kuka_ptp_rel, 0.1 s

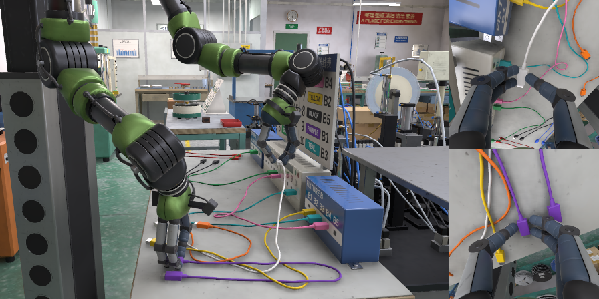R joints 37 -12 83 35 -92 58, 314 -318 17, 0 0 -100, -17 -99 0, 19, tips 0 -19 145, 12 17 146, -12 17 147. L joints -24 25 61 32 -111 55, 504 -30 152, -1 -1 -100, -90 -44 1, 10, tips 0 11 144, 12 -16 147, -12 -18 145. Torso joints 816. Base. Camera 497 -982 383, -13 97 -22, 99 13 0

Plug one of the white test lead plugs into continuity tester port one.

R: GRIP(10.3)
R: SET_thumb({thumb_x 0.0, thumb_y 2.9, thumb_z 0.1})
R: SET_index({index_x 0.0, index_y -2.1, index_z 0.0})
R: SET_middle({middle_x 0.0, middle_y -1.0, middle_z 0.1})
L: GRIP(0.0)
